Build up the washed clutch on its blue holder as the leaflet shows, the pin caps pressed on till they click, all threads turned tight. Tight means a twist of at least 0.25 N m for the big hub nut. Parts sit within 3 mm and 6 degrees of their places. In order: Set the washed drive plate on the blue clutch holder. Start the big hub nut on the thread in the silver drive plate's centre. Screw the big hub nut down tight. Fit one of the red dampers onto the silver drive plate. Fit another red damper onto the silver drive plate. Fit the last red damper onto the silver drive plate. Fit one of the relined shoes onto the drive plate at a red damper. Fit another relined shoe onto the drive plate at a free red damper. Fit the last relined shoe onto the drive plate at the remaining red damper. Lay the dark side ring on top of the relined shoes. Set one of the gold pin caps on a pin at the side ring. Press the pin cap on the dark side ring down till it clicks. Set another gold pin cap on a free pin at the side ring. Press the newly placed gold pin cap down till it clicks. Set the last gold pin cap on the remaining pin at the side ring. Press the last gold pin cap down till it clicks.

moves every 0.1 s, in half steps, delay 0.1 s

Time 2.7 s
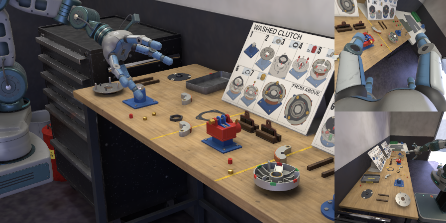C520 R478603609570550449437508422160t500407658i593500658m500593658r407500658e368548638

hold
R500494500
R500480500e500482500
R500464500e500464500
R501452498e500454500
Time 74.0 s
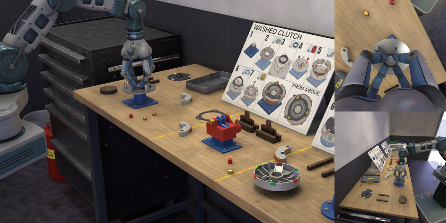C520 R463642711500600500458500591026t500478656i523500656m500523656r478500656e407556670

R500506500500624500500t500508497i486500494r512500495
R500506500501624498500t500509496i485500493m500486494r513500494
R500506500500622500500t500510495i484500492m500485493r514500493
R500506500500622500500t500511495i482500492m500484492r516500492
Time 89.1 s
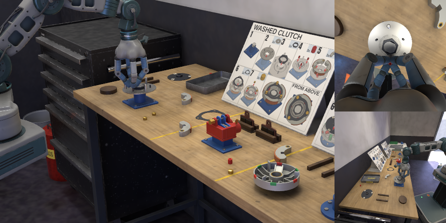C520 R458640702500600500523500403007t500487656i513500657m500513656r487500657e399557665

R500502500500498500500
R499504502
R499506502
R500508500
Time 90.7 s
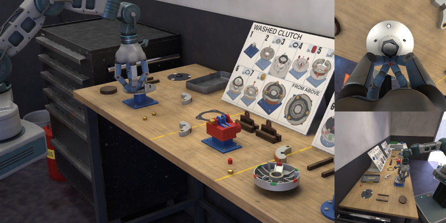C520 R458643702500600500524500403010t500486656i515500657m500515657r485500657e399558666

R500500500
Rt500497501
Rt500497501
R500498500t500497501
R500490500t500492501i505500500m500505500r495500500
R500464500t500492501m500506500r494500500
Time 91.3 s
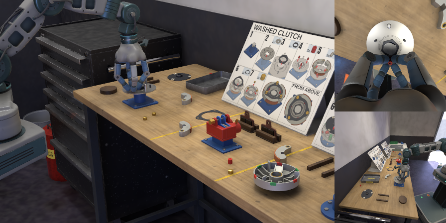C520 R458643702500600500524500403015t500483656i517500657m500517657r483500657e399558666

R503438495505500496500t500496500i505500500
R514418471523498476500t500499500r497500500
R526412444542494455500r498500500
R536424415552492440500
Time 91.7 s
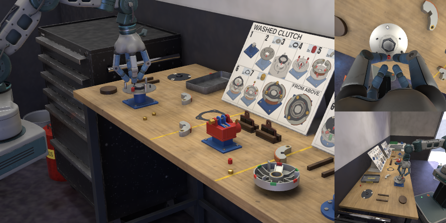C520 R461629699512599511525508404027t500476657i523500657m500522657r478500657e389548654

R549448397548494431500
R560468387534496430500m500501500
R564478380521498433500
R567486379505502445500e502492462
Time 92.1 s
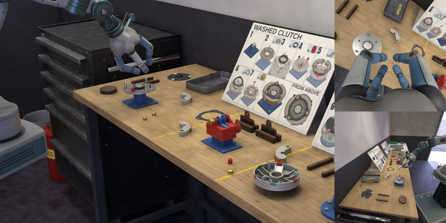C520 R473618678553575540538521410028t500476657i523500657m500523657r477500657e374541636

R571492379492504458500e528490484
R573496380481506470500e542494492
R572498382475506479500e547500491
R570498381472506484500
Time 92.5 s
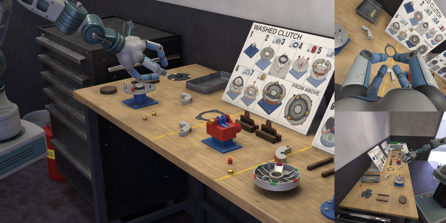C520 R486616656572560535539506408028t500476657i523500657m500523657r477500657e379540633

R570502381470508487500
R570506381469508489500
R569506383470508492500
R571510384470506503500
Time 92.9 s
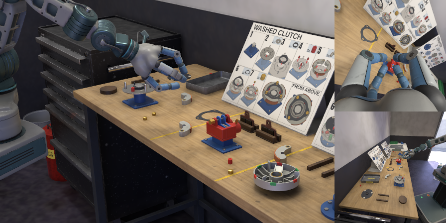C520 R501616630580558519535482408028t500476657i523500657m500523657r477500657e390542630

R571514384470504519500
R568520380471502541500
R563526381475500557500
R557534399485498565500
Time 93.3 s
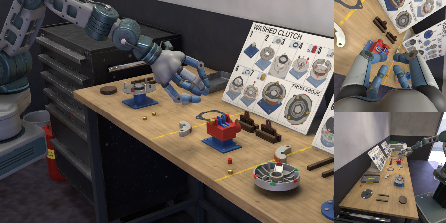C520 R516620605571570503536468413028t500476657i523500657m500523657r477500657e407547624

R554540416491496567500
R550546430495496564500
R544556445500496556500
R539568458503496550500
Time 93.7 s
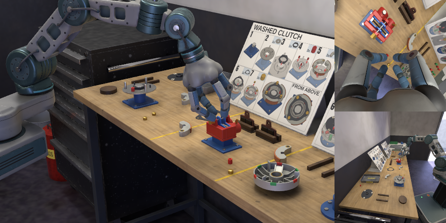C520 R526629586531595498552481416028t500476657i523500657m500523657r477500657e439558613

R528570468503496541500
R517568482502498524500
R506554494501500510500e530544488
R501528503
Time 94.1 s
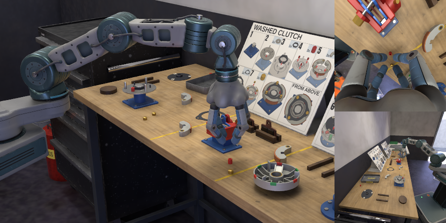C520 R532645579501600500556500417028t500476657i523500657m500523657r477500657e463576601

hold
R501500498
hold
hold
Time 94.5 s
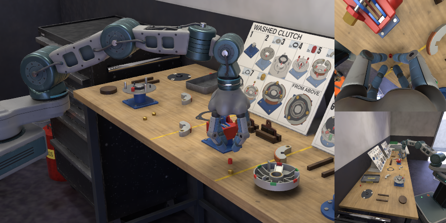C520 R532647579500600500556500417028t500476657i523500657m500523657r477500657e463577601

hold
R500516500
R501534498
R501540498499498502500
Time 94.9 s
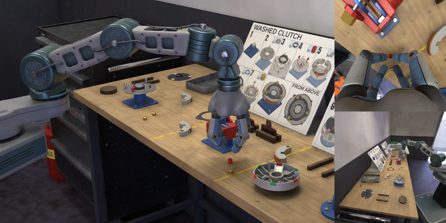C520 R532649579500600500556500417028t500476657i523500657m500523657r477500657e463577601

R501534498
R502530501
R500526500
R500514500
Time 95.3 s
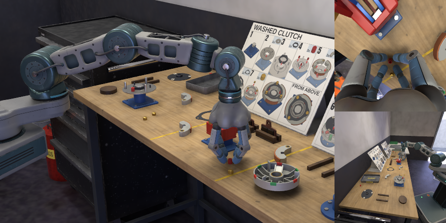C520 R532657579500600500557500418028t500476657i523500657m500523657r477500657e465581601

hold
hold
Rt500510500i489500500m500489500r511500500
hold
Rt500510500i490500500m500490500r510500500
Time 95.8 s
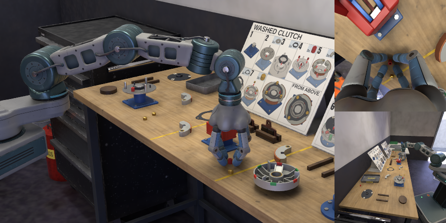C520 R532658579500600500557500418025t500478657i521500657m500522657r478500657e465581601

Rt500502499i496500498m500496498r505500498
Rt500504498i492500496m500493496r508500496
Rt500506496i489500493m500489494r512500493
R500492500i490500494m500491495r510500494
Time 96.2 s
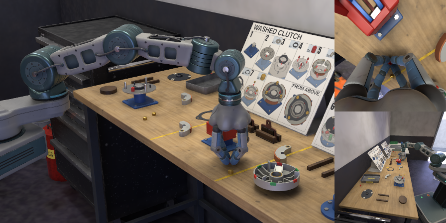C520 R532658579500600500557500418008t500486657i513500657m500513656r487500657e465581601

R500478500
R500466500
R500464500
R500474500
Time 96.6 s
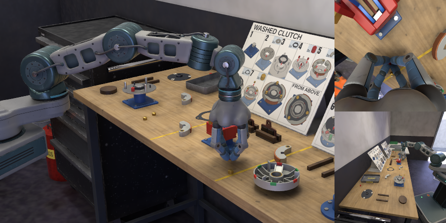C520 R532654579500600500557500418007t500487656i513500656m500512656r487500656e464579601

R500488500
hold
hold
hold
R499470502
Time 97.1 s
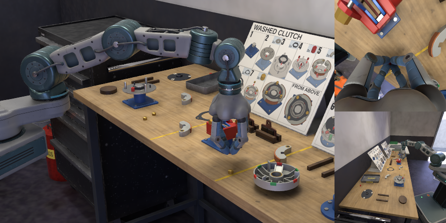C520 R532650579500600500557500418007t500487656i513500656m500512656r487500656e464578601

R496436507500496500500
R488408525501488498500
R476400544500480500500
R460410564500474500500e457450549
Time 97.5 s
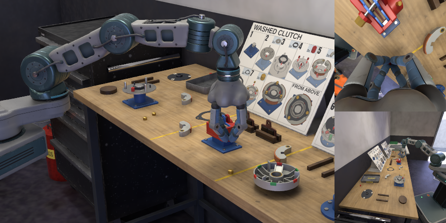C520 R531639581500600500560500420007t500487656i513500656m500512656r487500656e462572602

R447428582499468502500
R441446596499462502500
R445458605501458503500
R451470611501458503500
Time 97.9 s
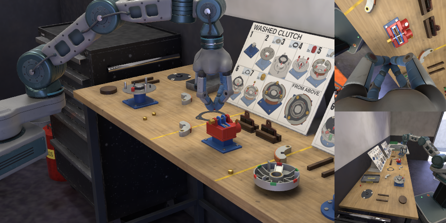C520 R521623597501600500577499436007t500487656i513500656m500512656r487500656e451561615

R455476615500458500500
R456482618500458500500
R456486618499458502500
R459490617501460503500
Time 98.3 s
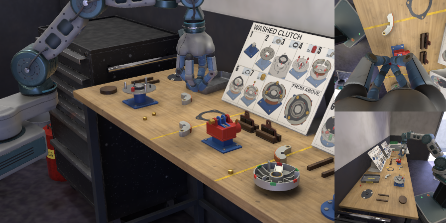C520 R511617621501600500593499462007t500487656i513500656m500512656r487500656e439553628

R458494619501460503500
R454496617500460500500e458496556
R454498617500460500500
R450502617500460500500
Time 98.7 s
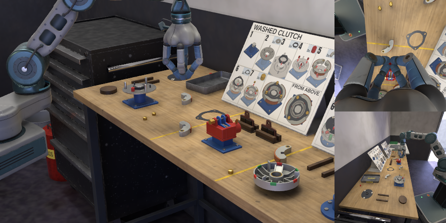C520 R501616649501600500600499495007t500487656i513500656m500512656r487500656e428551643

R451504615500460500500
R451506615502460501500
R449508614502458501500
R450512612500458500500
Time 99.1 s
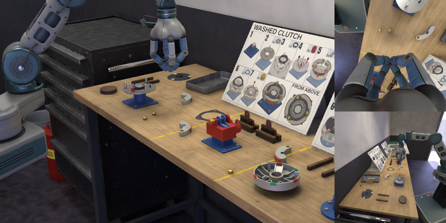C520 R491616671500600500598500521007t500487656i513500656m500512656r487500656e422550651

R449518614500458500500
R452526613500458500500
R455538608500458500500
R460558592500462500500
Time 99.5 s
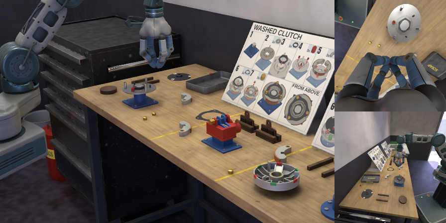C520 R481620695500600500587500550007t500487656i513500656m500512656r487500656e417551661

R465576575502466501500
R482578543502480501500e498532527
R494566515502492501500e499526513
R499538502e502512504
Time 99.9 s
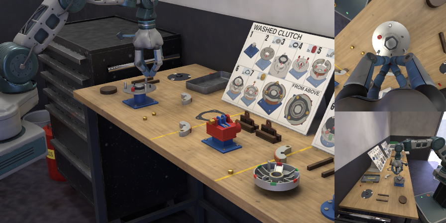C520 R474636711500600499572501569007t500487656i513500656m500512656r487500656e416559670

hold
hold
R501500498
hold
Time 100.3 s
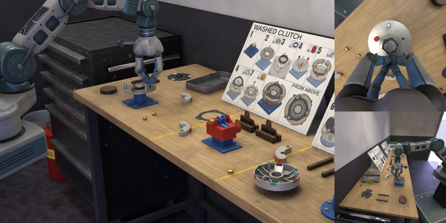C520 R474640710500600500572500569007t500487656i513500656m500512656r487500656e416559670

hold
R498502499
R498506499
R500508500
R500508500
R500508500
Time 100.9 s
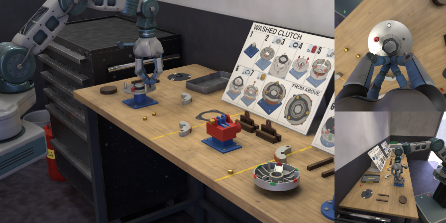C520 R474641710500600500572500569006t500487656i513500656m500512656r487500656e416559670

R498508499i491499496r510499495
hold
hold
hold
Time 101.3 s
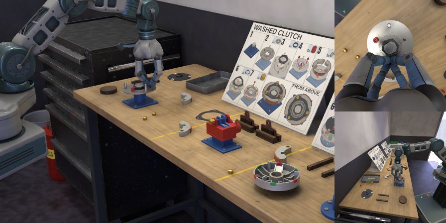C520 R473642710500600500572500569007t500487656i513500656m500513656r487500656e416559670

R500504500
R500508500t500504498i493499496m500494497r507499496
Rt500501499i498500499m500498499r502500499
Rt500499500i501500500m500501500r499500500
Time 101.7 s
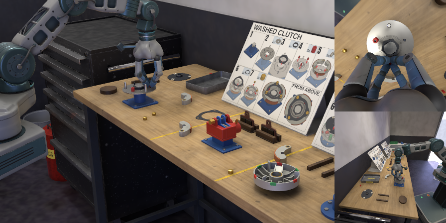C520 R473643710500600500572500569007t500487656i513500656m500513656r487500656e416559670

Rt500497500i503500500m500503500r497500500
hold
hold
Ri503500500m500502500r498500500
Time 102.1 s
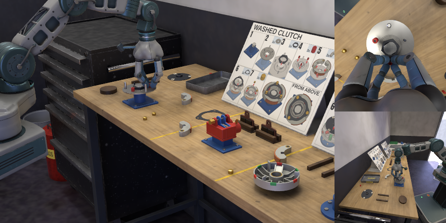C520 R473643710500600500572500569012t500484656i515500656m500515656r485500656e416560670

R500496500t500498501i503500501m500503501r497500501
R500488500t500493501i507500501m500507501r493500501
R500466500
R499442497503500495500t500495501m500505501
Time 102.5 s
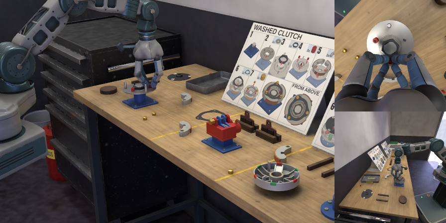C520 R473642710500600500572500569018t500481657i519500657m500518657r481500657e416559670

R491418488518500481500
R477406475537500464500i501500500
R457416459552500452500
R445440444556500447500
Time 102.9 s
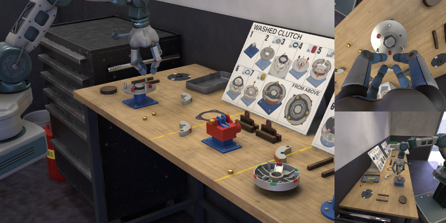C520 R472627708513598514571481568027t500476658i523500657m500523657r477500657e404548661

R429462428546500457500
R417474412532500470500
R411486403519500483500
R409494402509500493500
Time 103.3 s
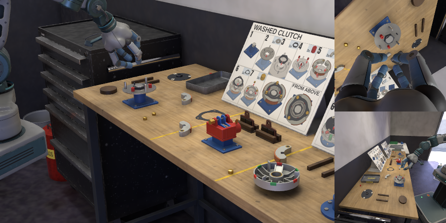C520 R458616695542579544558439554028t500476658i523500657m500523657r477500657e371535643

R411502403e403496480
R415510408495500504500e416502490
R431520427495500504500
R457530451499500502500
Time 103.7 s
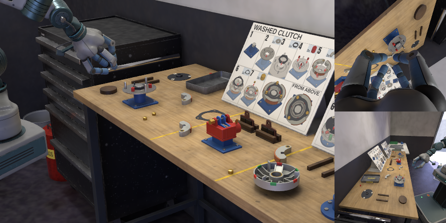C520 R439615675545576548555435552028t500476658i523500657m500523657r477500657e348534637

R480524474502500501500
R493512489
R499504497
hold
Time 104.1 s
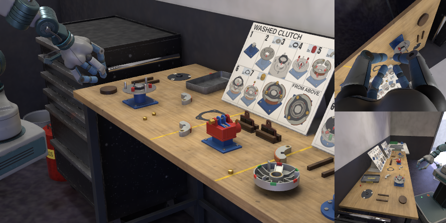C520 R433619669545575548555434552028t500476658i523500657m500523657r477500657e345534638

hold
hold
hold
B506500501
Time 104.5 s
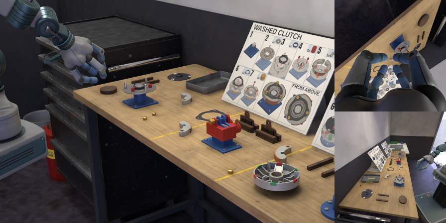C520 R433619668545576548555435552028t500476658i523500657m500523657r477500657e345534638

B518500501
B533500502
B545500503
B552500504
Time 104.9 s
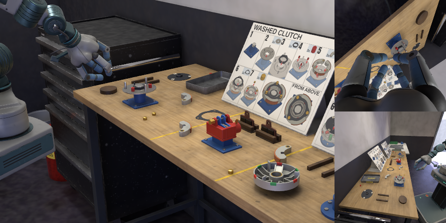C520 R439619677544576548555435552028t500476658i523500657m500523657r477500657e349534644

B556500504
B556500503
B552500503
B543500503
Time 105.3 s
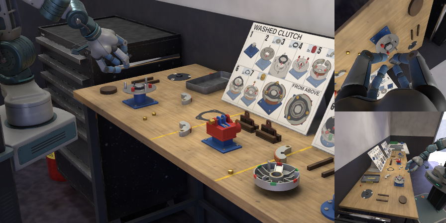C520 R452620699544576548555435553028t500476658i523500657m500523657r477500657e362534664

B531500502
B517500501
B507500497
B506500485
